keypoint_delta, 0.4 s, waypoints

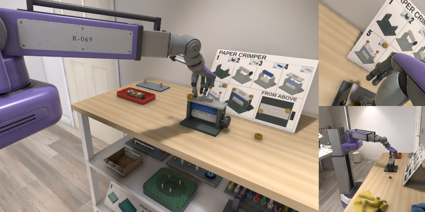R 172 298 811, -1 100 0, 74 1 67, 32, tips 16 24 122, 24 71 123, 6 70 123, -8 31 78, -18 32 70. Base. Camera 421, 0 41 91, 100 -1 0

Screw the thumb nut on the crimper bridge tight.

R467501473504499504497499498t499501500i500499500r500500500l500500500 B500500500
